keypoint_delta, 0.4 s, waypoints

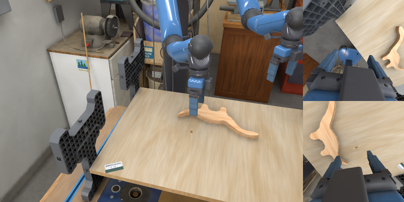R 153 559 753, 2 100 -9, -40 -8 -91, 82. L 497 512 884, 0 100 0, -89 0 -45, 94. Camera 1677, -1 58 82, 100 2 0

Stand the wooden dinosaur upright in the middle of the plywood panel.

R585551549488495521508508513 L500500500
